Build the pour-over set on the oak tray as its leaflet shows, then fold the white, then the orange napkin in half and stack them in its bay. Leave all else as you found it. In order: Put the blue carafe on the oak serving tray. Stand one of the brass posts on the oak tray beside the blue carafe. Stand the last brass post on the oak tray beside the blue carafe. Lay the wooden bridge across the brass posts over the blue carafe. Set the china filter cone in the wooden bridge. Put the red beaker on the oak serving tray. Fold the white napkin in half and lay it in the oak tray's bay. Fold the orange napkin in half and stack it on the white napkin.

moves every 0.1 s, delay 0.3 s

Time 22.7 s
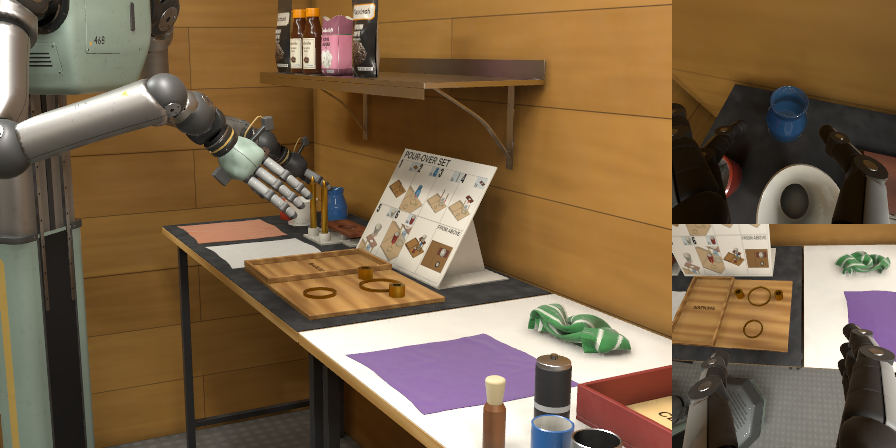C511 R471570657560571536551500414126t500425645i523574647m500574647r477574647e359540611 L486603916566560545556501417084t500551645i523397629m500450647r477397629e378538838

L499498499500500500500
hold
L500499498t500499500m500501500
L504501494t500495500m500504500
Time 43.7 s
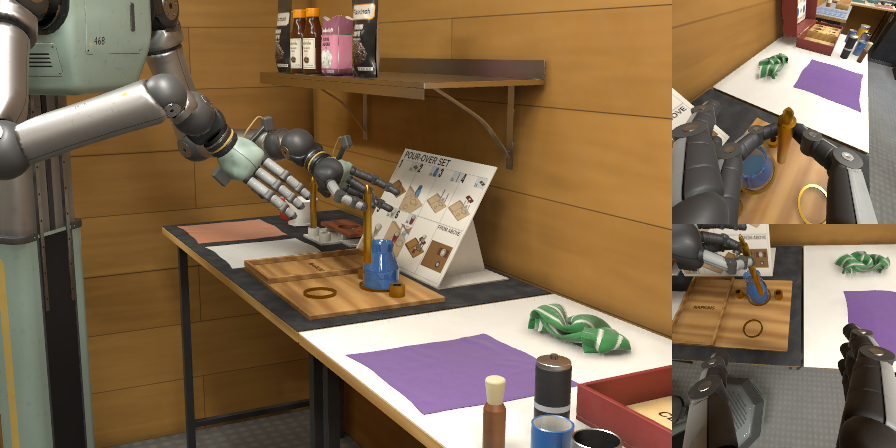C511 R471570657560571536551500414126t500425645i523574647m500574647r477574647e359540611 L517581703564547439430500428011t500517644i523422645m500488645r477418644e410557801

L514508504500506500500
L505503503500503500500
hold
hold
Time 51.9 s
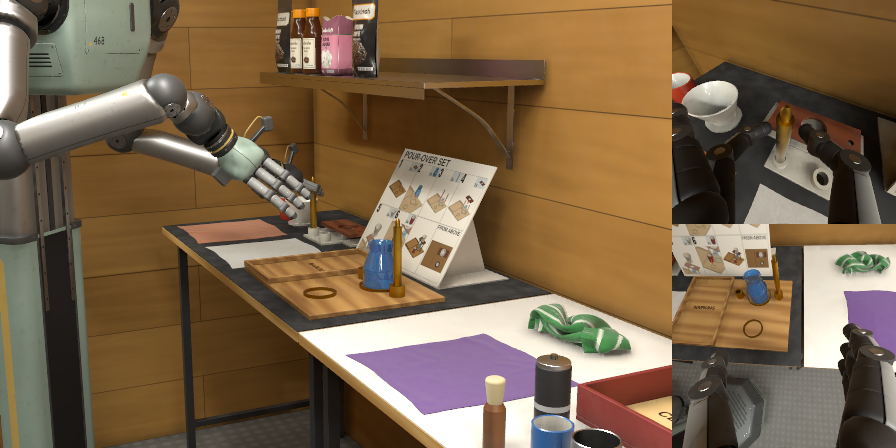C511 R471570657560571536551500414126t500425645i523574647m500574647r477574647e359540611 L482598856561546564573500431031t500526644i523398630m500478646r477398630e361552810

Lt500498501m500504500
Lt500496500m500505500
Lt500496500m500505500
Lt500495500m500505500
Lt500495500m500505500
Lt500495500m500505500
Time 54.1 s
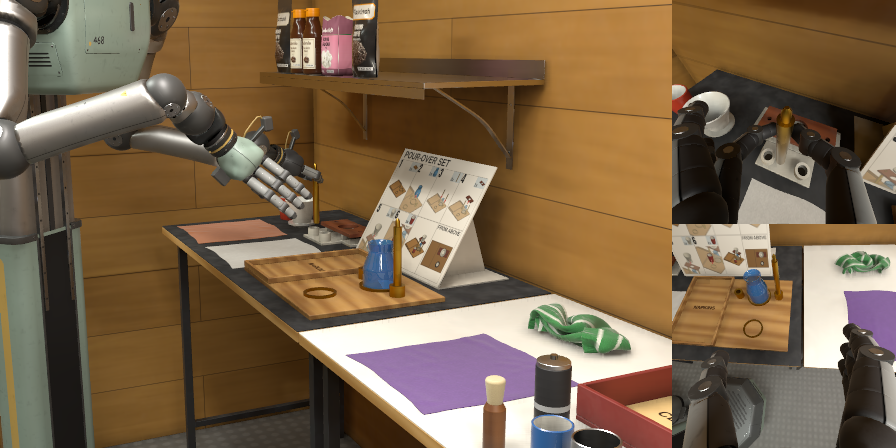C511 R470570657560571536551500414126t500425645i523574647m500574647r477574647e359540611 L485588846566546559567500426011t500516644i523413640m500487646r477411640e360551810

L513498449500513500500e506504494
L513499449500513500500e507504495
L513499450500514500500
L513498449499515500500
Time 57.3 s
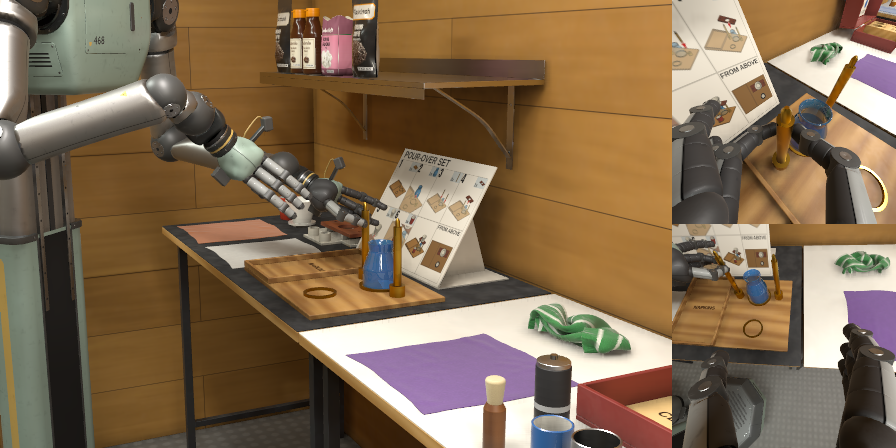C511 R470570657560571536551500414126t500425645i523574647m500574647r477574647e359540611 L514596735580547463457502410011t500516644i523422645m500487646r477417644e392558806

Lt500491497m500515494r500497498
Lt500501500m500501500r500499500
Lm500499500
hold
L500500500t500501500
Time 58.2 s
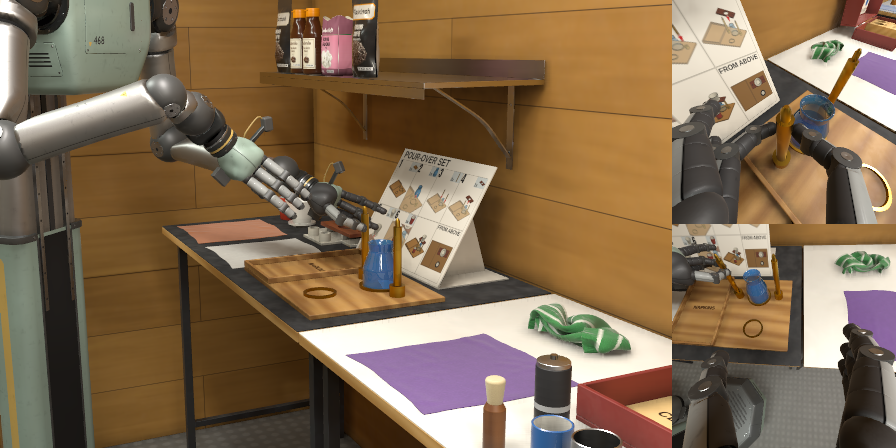C511 R471570657560571536551500414126t500425645i523574647m500574647r477574647e359540611 L514598735580547463457502410015t500518644i523422645m500485646r477417644e392558806

Lt500513500i500487491m500488500r500489492
Lt500513500i500489493m500488500r500493495
Lt500513500i500492494m500489500
Lt500513500i500494495m500488500r500495496
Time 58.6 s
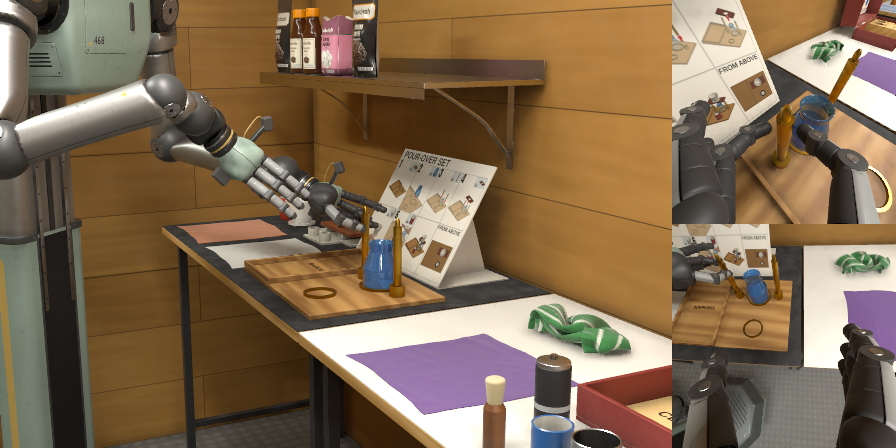C511 R470570657560571536551500414126t500425645i523574647m500574647r477574647e359540611 L514598735580547463457502410032t500526644i523412639m500476647r477409639e392558806

Lt500513500i500497497m500488500r500494495
Lt500513500i500498498m500488500
Lt500513500i500498498m500488500
Lt500510500m500490500
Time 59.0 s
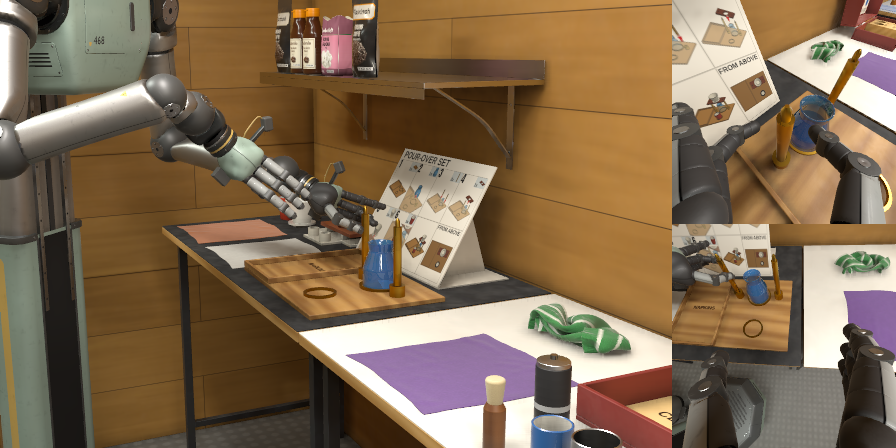C511 R470570657560571536551500414126t500425645i523574647m500574647r477574647e359540611 L514598735580547463457502410059t500540645i523401633m500463647r477402634e392558806

Lt500506500i500495495
hold
hold
hold
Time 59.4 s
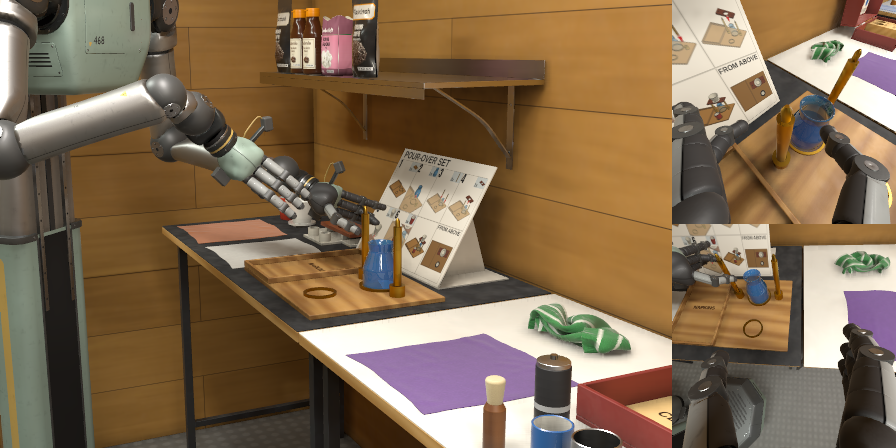C511 R470570657560571536551500414126t500425645i523574647m500574647r477574647e359540611 L514598735580547463457502410087t500553645i523403634m500449647r477398630e392558806

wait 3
L495495503
L488488506
L480479508
L474472509500499501500e482493518
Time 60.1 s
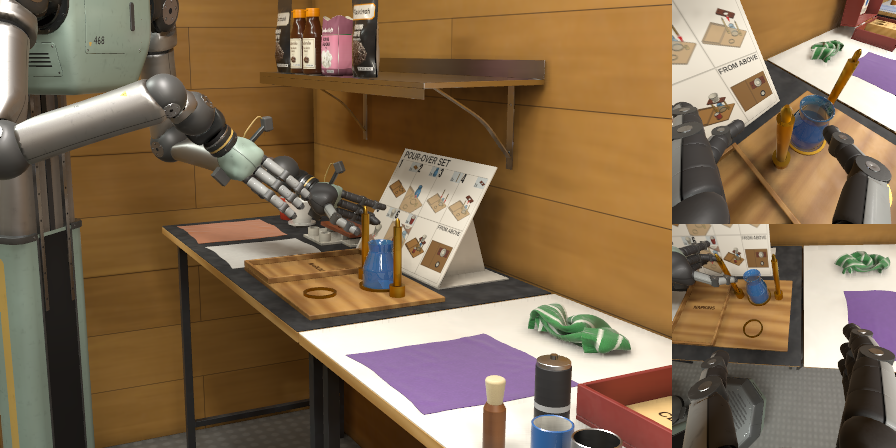C511 R470570657560571536551500414126t500425645i523574647m500574647r477574647e359540611 L514598735580547463457502410092t500556645i523402633m500446647r477398629e392558806

L470470502501498502500
L467472488501497504500
L474479491502493508500
L485490510503488512500
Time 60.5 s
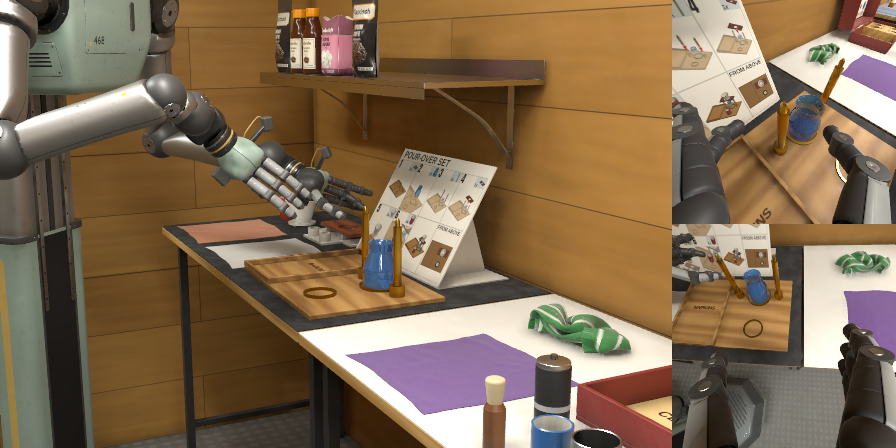C511 R470570657560571536551500414126t500425645i523574647m500574647r477574647e359540611 L505588738580548464458501409092t500556645i523402633m500446647r477398629e386556811

L497501531504487513500
L506509545504488512500
L511512552504488511500
L512513553504488511500
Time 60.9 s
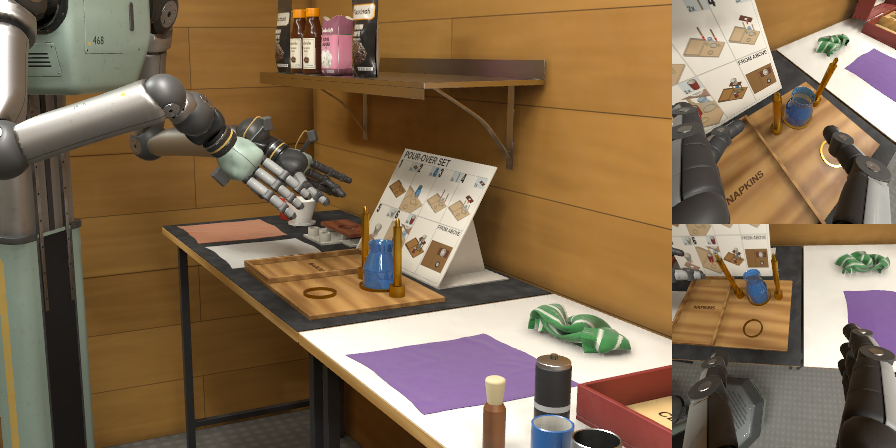C511 R470570656560571536551500414126t500425645i523574647m500574647r477574647e359540611 L496582741576562478472500404092t500556645i523402633m500446647r477398629e379557806

L513513552505488511500
L512513550505489511500e512505488
L512513552504489511500e514506485
L510513552504489511500e516505484
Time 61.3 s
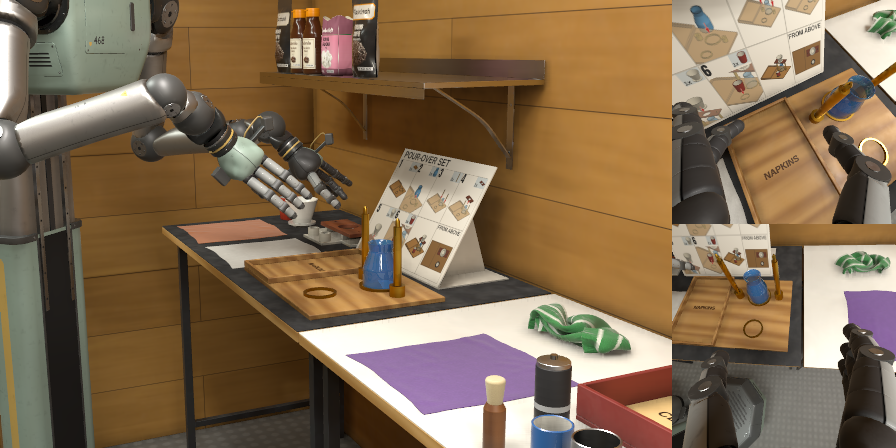C511 R471570657560571536551500414126t500425645i523574647m500574647r477574647e359540611 L501588761568573492487502401092t500556645i523402633m500446647r477398629e380558805

L509512553503490510500e517504485
L507512553503491509500e518503488
L505511553502492508500e518503490
L503510553501493507500
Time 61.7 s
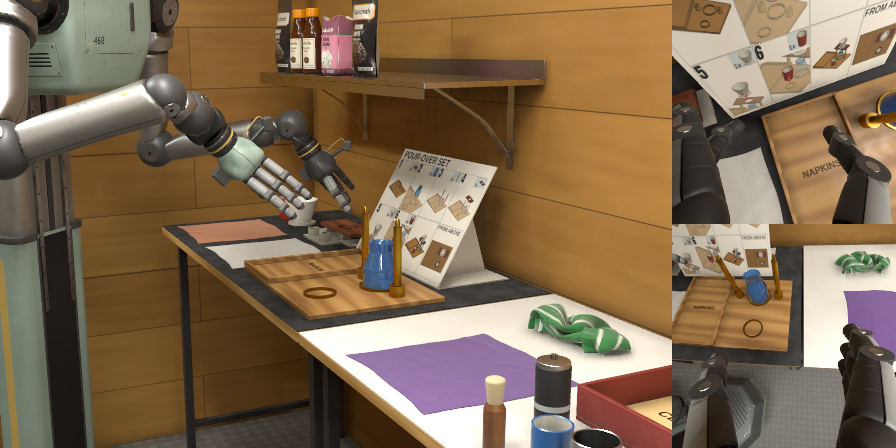C511 R471570657560571536551500414126t500425645i523574647m500574647r477574647e359540611 L506594784555583507503507400092t500556645i523402633m500446647r477398629e385560798

L501510554501494506500
L499510554500495506500
L497509555499496505500
L494509554498497504500
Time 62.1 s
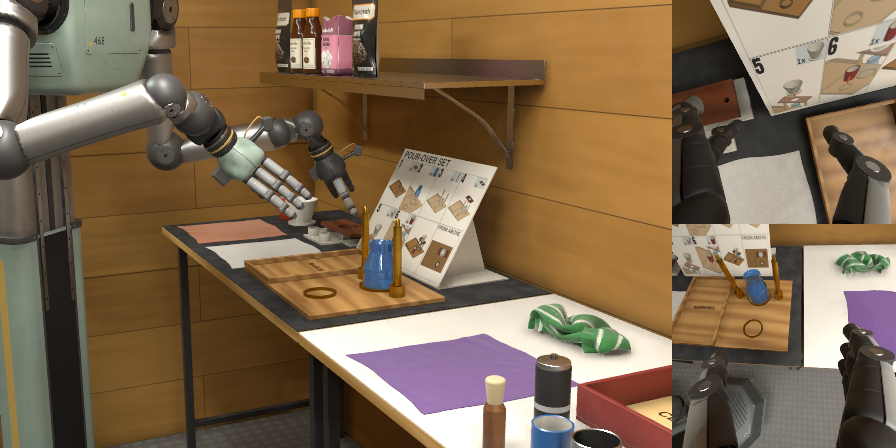C511 R471570657560571536551500414126t500425645i523574647m500574647r477574647e359540611 L508599807544589514513510401092t500556645i523402633m500446647r477398629e392562792

L492508554498498503500
L491508555497499503500
L491508555497499502500
L491507554497499502500
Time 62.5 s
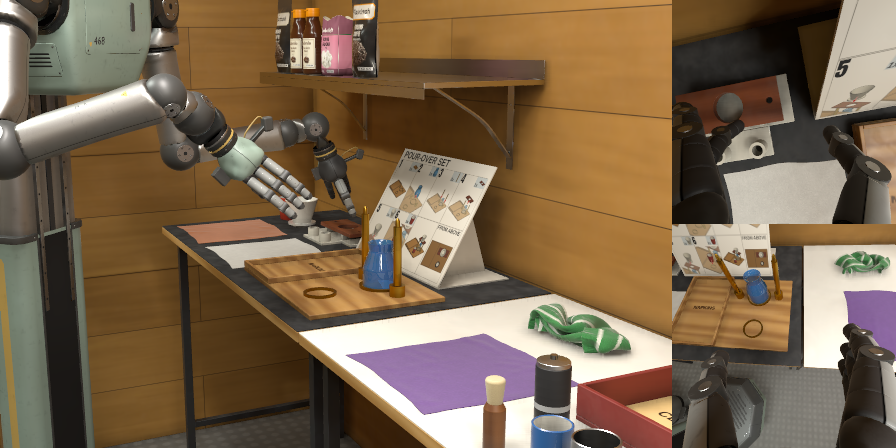C511 R471570657560571536551500414126t500425645i523574647m500574647r477574647e359540611 L507604831537592514517508402092t500556645i523402633m500446647r477398629e401561789

L491506553497499502500e521488529
L491506551497499502500
L492506543497499502500
L494503530498499501500
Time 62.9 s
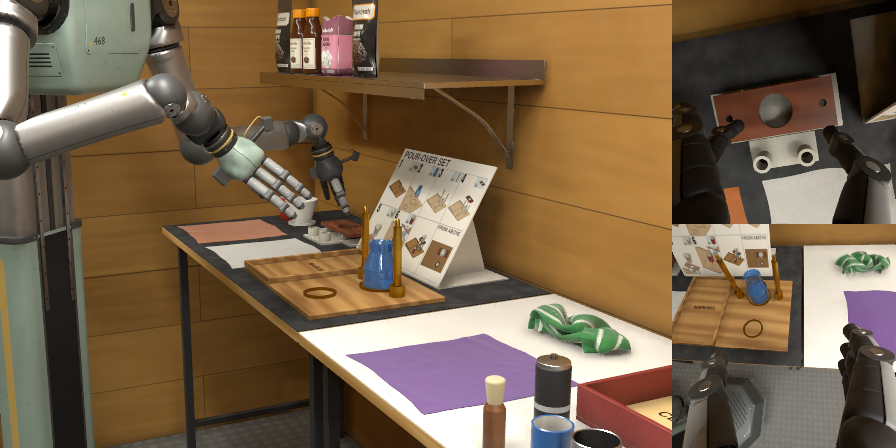C511 R471570657560571536551500414126t500425645i523574647m500574647r477574647e359540611 L503608855533594510518504402092t500556645i523402633m500446647r477398629e412558793

L496501518499499501500
hold
L498498501
hold
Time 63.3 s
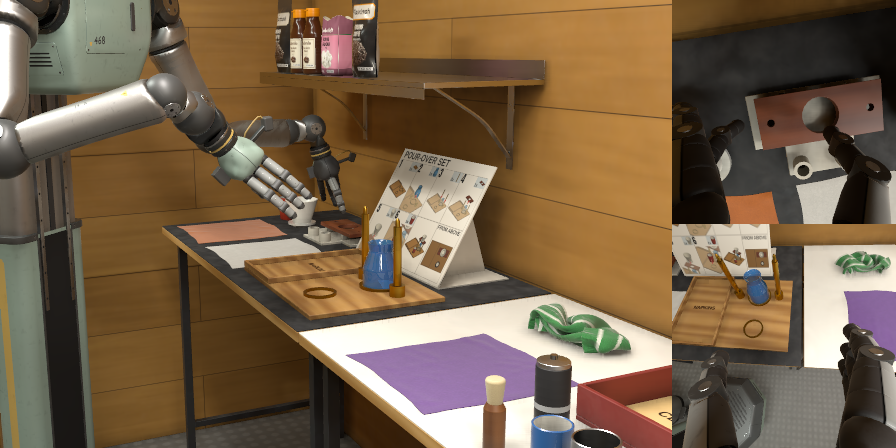C511 R471570657560571536551500414126t500425645i523574647m500574647r477574647e359540611 L501610872531595506519500402092t500556645i523402633m500446647r477398629e419553805

hold
L499499499
hold
L499499498
hold
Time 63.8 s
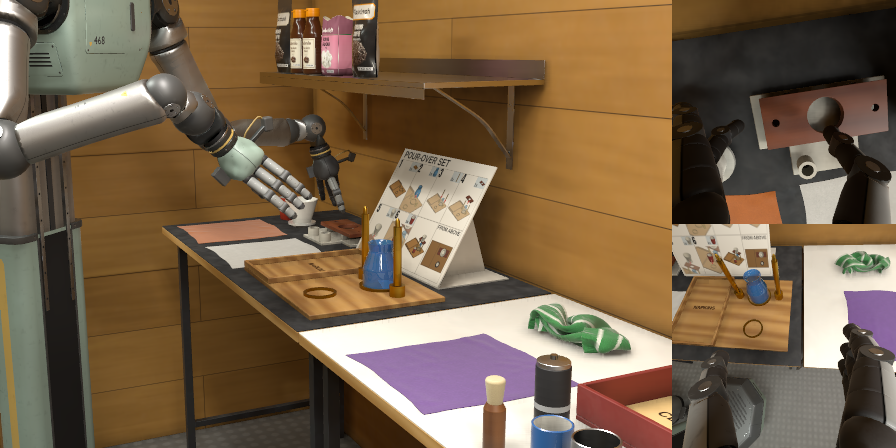C511 R471570657560571536551500414126t500425645i523574647m500574647r477574647e359540611 L500610872530595506520500402092t500556645i523402633m500446647r477398629e420552807

hold
hold
L501507500t500497500
L503516501t500494500i500496496m500506500r500501500
L505521502t500498500i500495496m500501500r500500499
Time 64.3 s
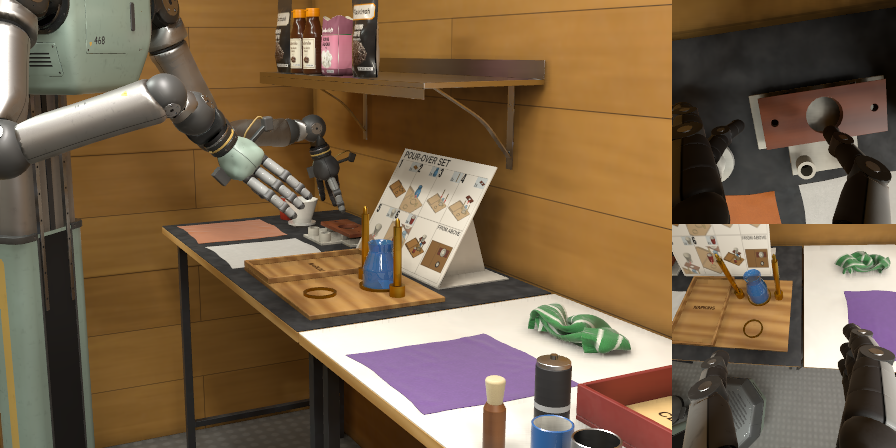C511 R471570657560571536551500414126t500425645i523574647m500574647r477574647e359540611 L500610872530595506520500402092t500556645i523402633m500446647r477398629e419552806

L506521502t500498500m500503500
L505520501t500501500i500497498m500499500r500498498
L504515501i500497497r500498498
L502508500
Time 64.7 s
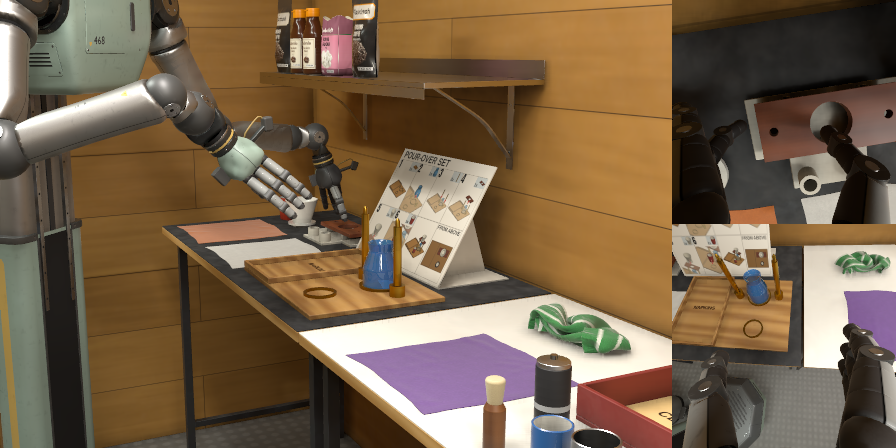C511 R471570657560571536551500414126t500425645i523574647m500574647r477574647e359540611 L502618873530595506520500402086t500552645i523401633m500449647r477401632e419551809

hold
Lr500495496
hold
hold
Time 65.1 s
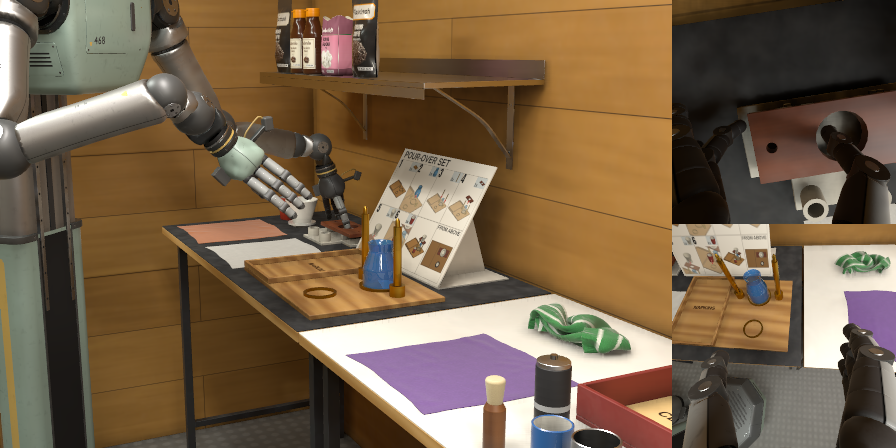C511 R471570657560571536551500414126t500425645i523574647m500574647r477574647e359540611 L504624873530595506520500402087t500553645i523398630m500448647r477402634e421549812

hold
Lt500497500m500503500
Lt500495500m500504500
Lm500505500
Lm500505500
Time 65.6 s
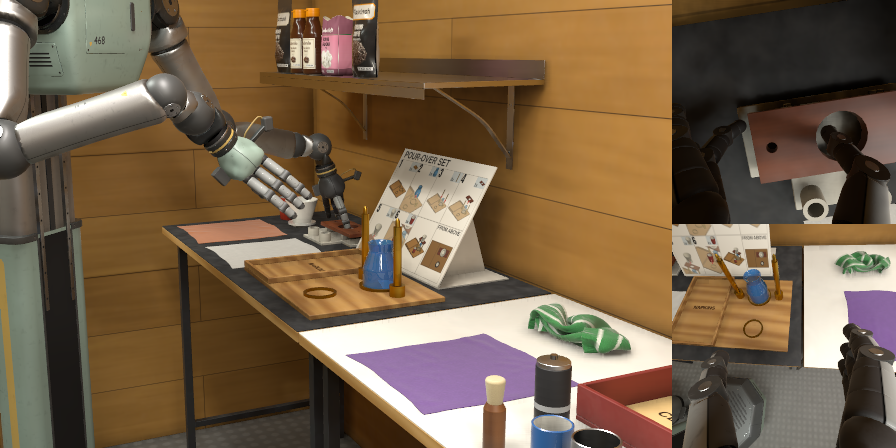C511 R471570657560571536551500414126t500425645i523574647m500574647r477574647e359540611 L504624873530595506520500402087t500553645i523397629m500448647r477399630e421549812

Lt500498500m500505500
Lt500498500m500505500
Lt500498500m500505500
Lt500497500m500505500
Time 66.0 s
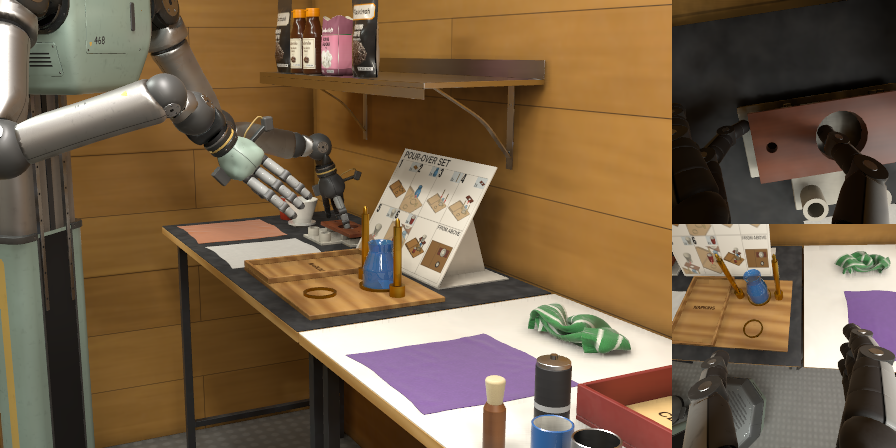C511 R471570657560571536551500414126t500425645i523574647m500574647r477574647e359540611 L504624873530595506520500402078t500549645i523397629m500453647r477399630e421549812

Lt500497500m500505500
Lt500496500m500505500
Lt500497500m500506499
Lt500490500i500505504m500517498r500502501
Lt500482498i500506505m500528494r500505504
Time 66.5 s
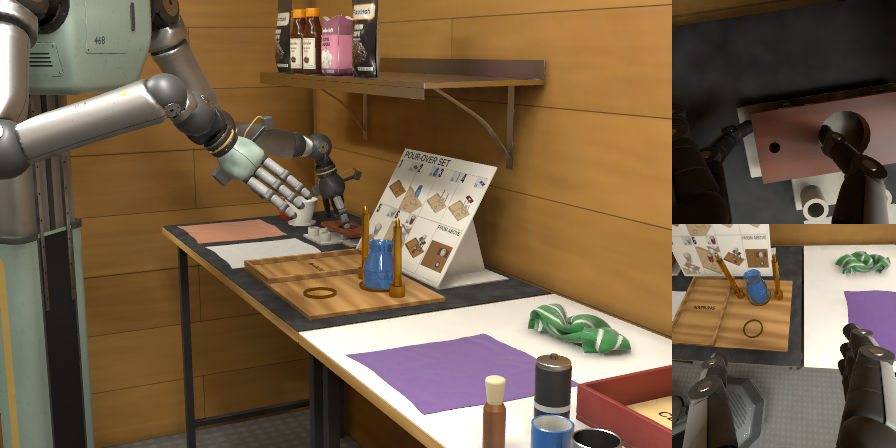C511 R471570657560571536551500414126t500425645i523574647m500574647r477574647e359540611 L504624873530595506520500402071t500547645i523397629m500459647r477399630e421549812

Lt500479498i500506505m500530493r500507506
L499493499t500477497i500506505m500531492r500506505
L499483499i500506505r500504503
L499474500i500507505r500504503
L498469500i500507504
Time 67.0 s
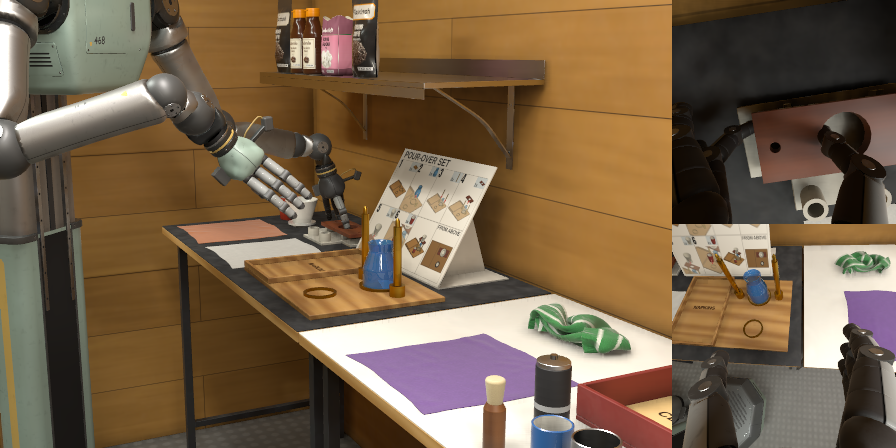C511 R471570657560571536551500414126t500425645i523574647m500574647r477574647e359540611 L504624873530595506520500402067t500546645i523402633m500461647r477405636e421549812

L496468499i500507504
L492469498i500507504
L481476495i500507504
L465484492i500507504r500501500
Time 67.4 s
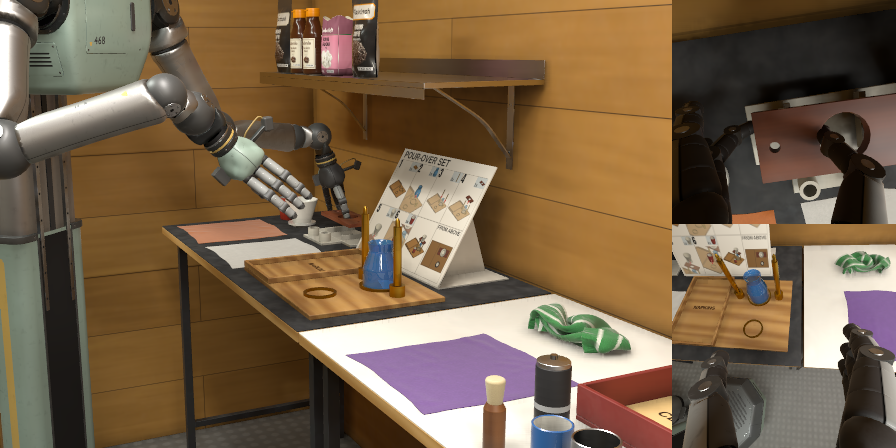C511 R471570657560571536551500414126t500425645i523574647m500574647r477574647e359540611 L504614873530595506520500402066t500545645i523410639m500461647r477410639e421550809

L463491481500497500500
L474494464500491500500i500504502
L488497452500487501500r500504502
L496499446500486501500r500506503
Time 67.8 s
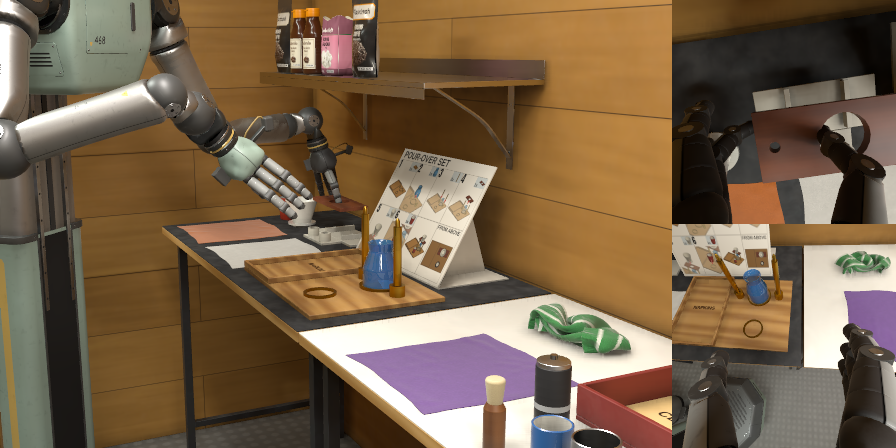C511 R471570657560571536551500414126t500425645i523574647m500574647r477574647e359540611 L496604871531595506520500402066t500545645i523418643m500461647r477411640e419554801

L499499446500486500500
L499498448500487499500i500501500r500506503
L499497448499490499500
L498494446499494500500r500505502
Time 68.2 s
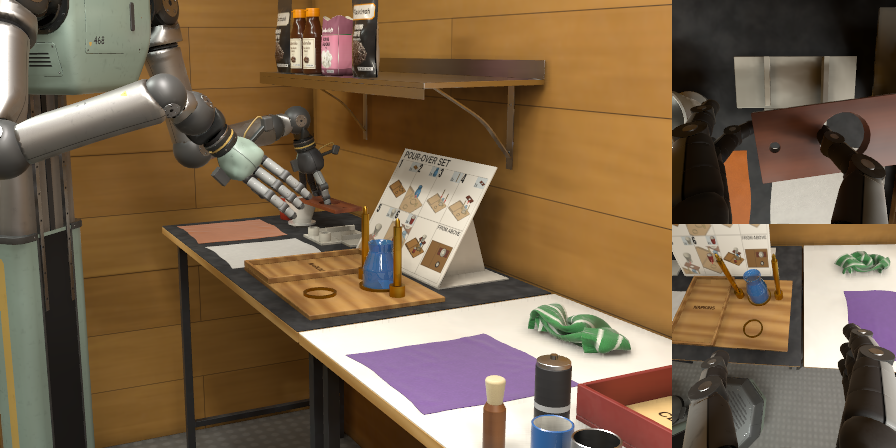C511 R471570657560571536551500414126t500425645i523574647m500574647r477574647e359540611 L489603852528595512536501407066t500545645i523421645m500461647r477415642e407560786

L498490447
L498488449500503500500e484501499
L498486449499506500500e489500496
L497485450499506500500e491500497
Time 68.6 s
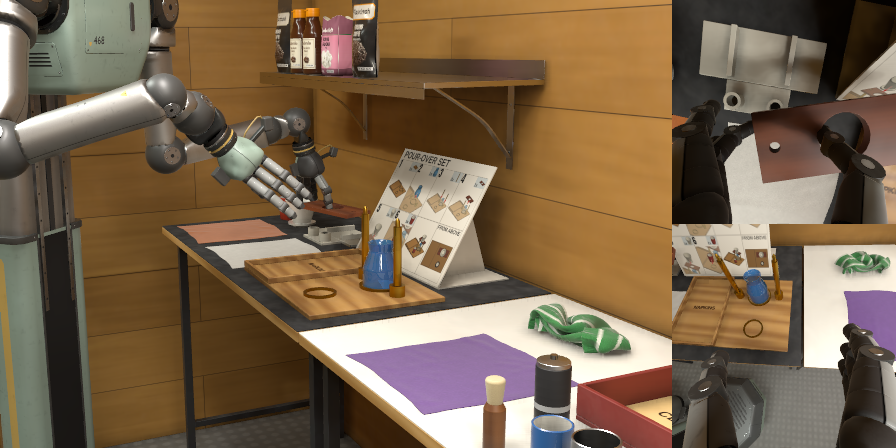C511 R470570657560571536551500414126t500425645i523574647m500574647r477574647e359540611 L489602829527595516550501413066t500545645i523422645m500461647r477420644e392562783

L497485449499506500500e493500500
L498486450500507500500e497500503
L498485449499507500500
L498485449499506500500
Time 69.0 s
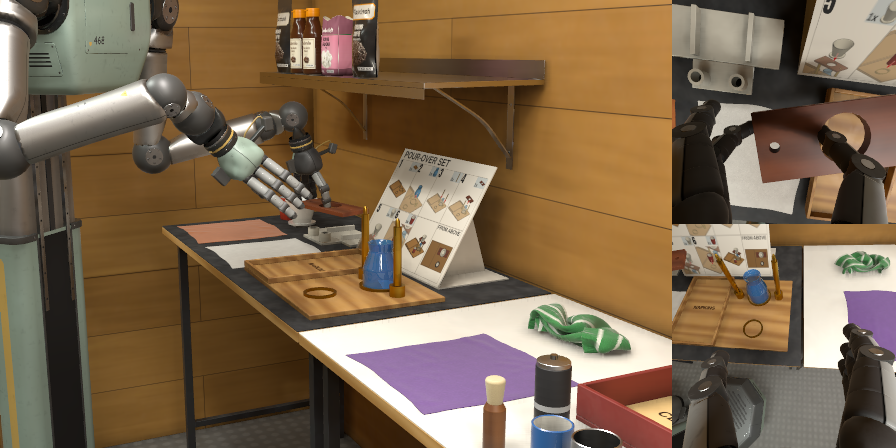C511 R471570657560571536551500414126t500425645i523574647m500574647r477574647e359540611 L488596806528595514545501411066t500545645i523422645m500461646r477423645e385562784

L498486450499506500500
L498486449499507500500
L498485449499507500500
L498485448499506500500
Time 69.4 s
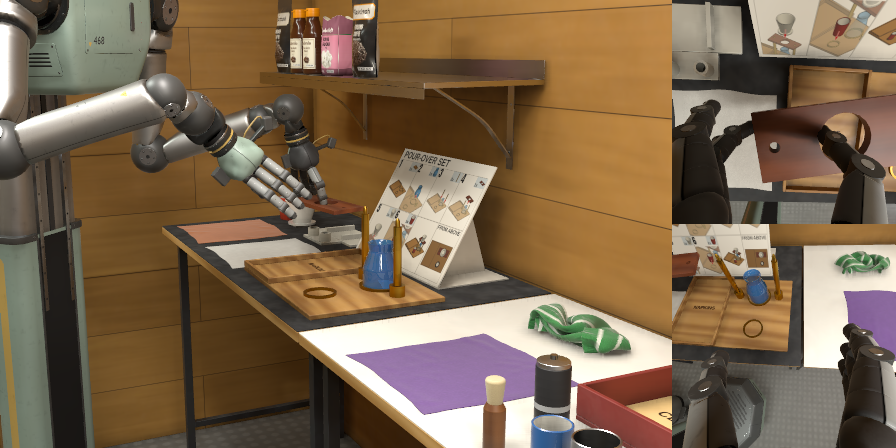C511 R470570657560571536551500414126t500425645i523574647m500574647r477574647e359540611 L487591784529595512536501407066t500545645i523422645m500461646r477423645e384562787

L497485449499506500500e520500491
L497486450499506500500e521500486
L501487451499506500500e524499482
L508488453499505500500e529498479
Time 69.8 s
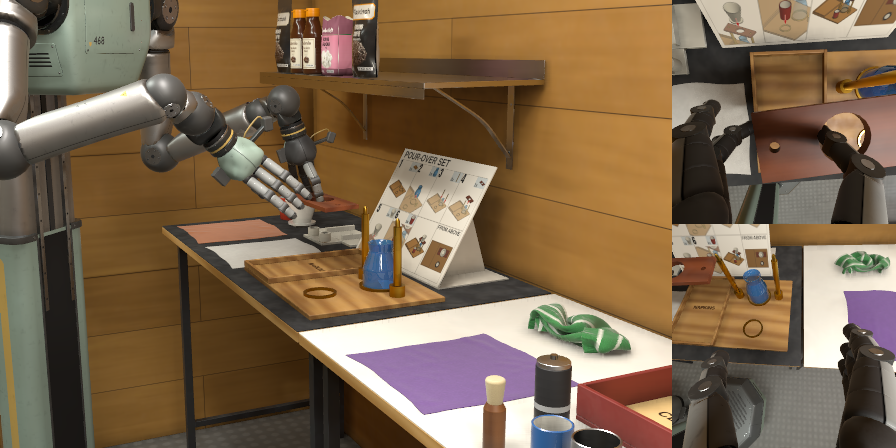C511 R470570657560571536551500414126t500425645i523574647m500574647r477574647e359540611 L486585761530595509527501404066t500545645i523422645m500461646r477423645e391562788

L519492459499504500500e533496478
L532498470e536493479
L534500480e533492482
L527500487
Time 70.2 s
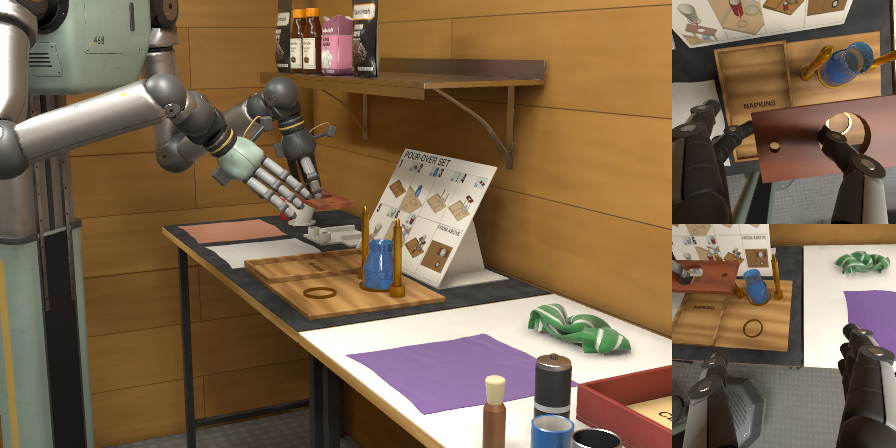C511 R470570657560571536551500414126t500425645i523574647m500574647r477574647e359540611 L487579739530595507519501402066t500545645i523422645m500461646r477423645e401562781

L515500493
L504499498
hold
hold
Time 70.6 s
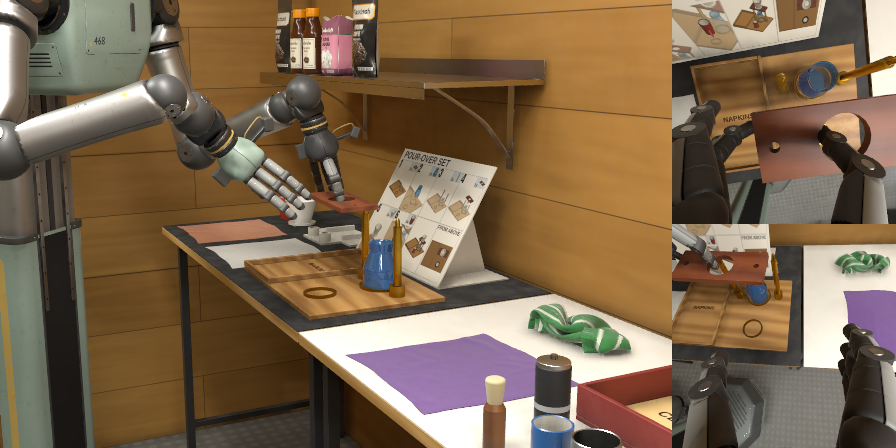C511 R471570657560571536551500414126t500425645i523574647m500574647r477574647e359540611 L500579729530595506518501402066t500545645i523422645m500461646r477423645e415559774

hold
hold
L500499502
L500499503
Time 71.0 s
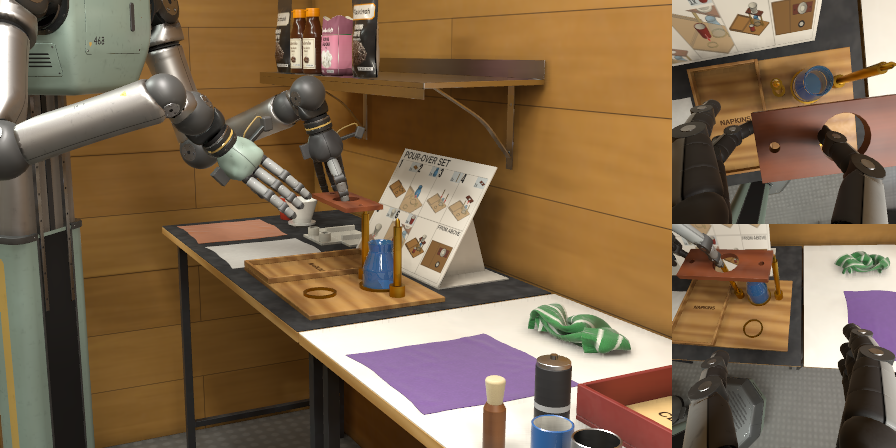C511 R470570657560571536551500414126t500425645i523574647m500574647r477574647e359540611 L501579728530595506518500402066t500545645i523422645m500461646r477423645e416558774

hold
hold
hold
L509501503
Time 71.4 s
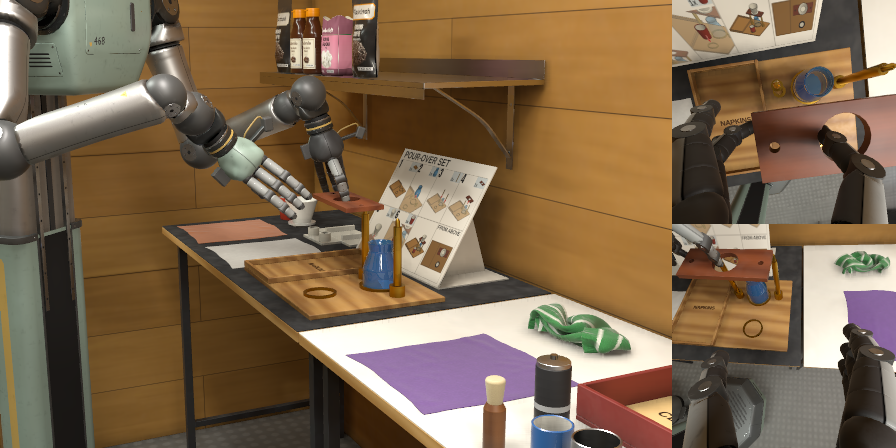C511 R471570657560571536551500414126t500425645i523574647m500574647r477574647e359540611 L502579729530595506518500402066t500545645i523422645m500461646r477423645e416558774

L518502505
L523502507499499501500
L524502507
L525502507499499500500
L523503507500499500500
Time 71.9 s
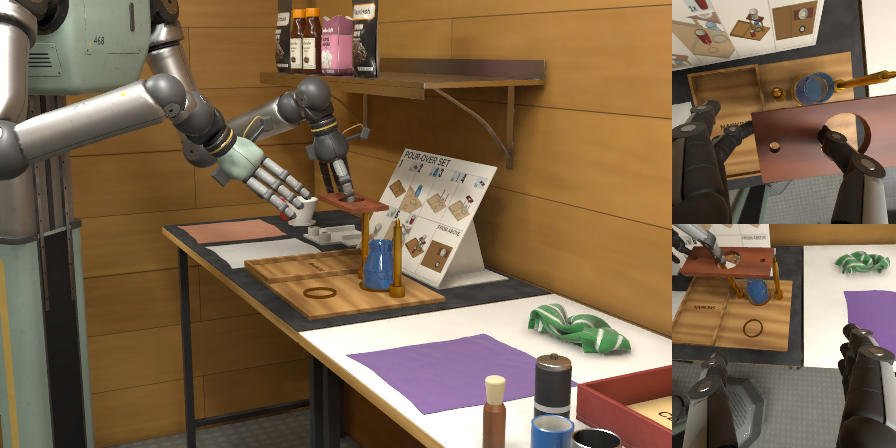C511 R470570657560571536551500414126t500425645i523574647m500574647r477574647e359540611 L506580730530595506518500402066t500545645i523422645m500461646r477423645e419557773

L518506506
L511510503
L504512502499500500500
L500511501
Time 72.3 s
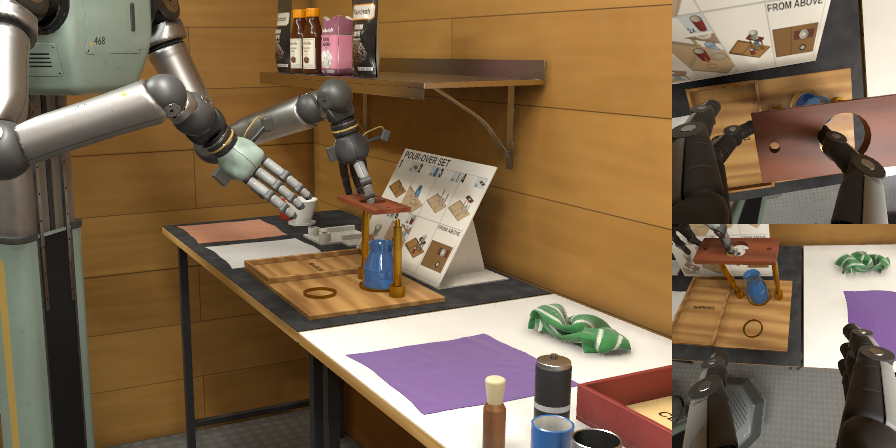C511 R471570657560571536551500414126t500425645i523574647m500574647r477574647e359540611 L517581732529596506519500402066t500545645i523422645m500461646r477423645e426554772

L498511501
L499510500
L499506501
hold
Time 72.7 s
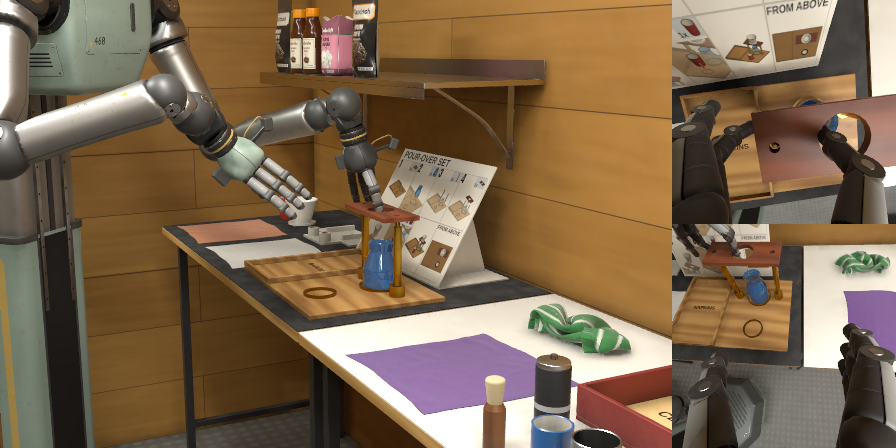C511 R471570657560571536551500414126t500425645i523574647m500574647r477574647e359540611 L520586733528596505520500402066t500545645i523422645m500461646r477423645e427554773

hold
hold
Lt500483498m500524495
Lt500494500m500508500
